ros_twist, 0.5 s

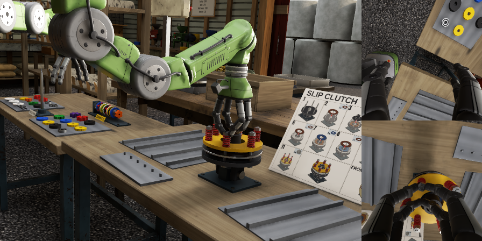R 503 -351 989, -1 0 -100, 21 98 0, 10, tips 18 -13 145, 18 14 146, -18 3 145, -18 -6 145. L 622 415 1036, 1 0 -100, 100 9 1, 126, tips 19 74 147, 18 -74 147, -18 -74 146, -18 74 147. Base. Camera -482 -799 1250, 83 52 -22, 54 -84 6

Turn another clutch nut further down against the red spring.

right_twist: {linear: {x: -0.028, y: -0.024, z: 0.000}, angular: {x: 0.00, y: -0.01, z: -2.22}}
right_gripper: {position: 0.000}
right_thumb: {thumb_x: 0.000, thumb_y: 0.000, thumb_z: 0.000}
right_index: {index_x: 0.000, index_y: 0.000, index_z: 0.000}
right_middle: {middle_x: 0.000, middle_y: 0.000, middle_z: 0.000}
right_ring: {ring_x: 0.000, ring_y: 0.000, ring_z: 0.000}
left_twist: {linear: {x: 0.000, y: 0.000, z: 0.000}, angular: {x: 0.00, y: 0.00, z: 0.00}}
left_gripper: {position: 0.126}
left_thumb: {thumb_x: 0.000, thumb_y: 0.000, thumb_z: 0.000}
left_index: {index_x: 0.000, index_y: 0.000, index_z: 0.000}
left_middle: {middle_x: 0.000, middle_y: 0.000, middle_z: 0.000}
left_ring: {ring_x: 0.000, ring_y: 0.000, ring_z: 0.000}
cmd_vel: {linear: {x: 0.000, y: 0.000}, angular: {z: 0.000}}
